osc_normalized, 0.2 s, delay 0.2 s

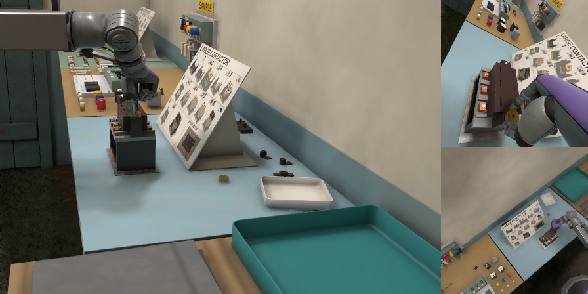R 671 215 154, 0 -3 -100, 11 99 -3, 2, tips 15 31 121, 17 64 122, 7 32 77, -8 29 70, -16 30 60. Base. Camera 958 -906 479, -6 94 -34, 99 8 5

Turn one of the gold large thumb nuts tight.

[0.000, 0.000, 0.000, 0.000, 0.004, -0.137, 1.00, 0.002, 0.007, -0.006, 0.003, -0.013, -0.006, 0.001, 0.002, -0.009, 0.000, 0.001, -0.007, -0.002, 0.004, -0.006, 0.000, 0.000, 0.000]
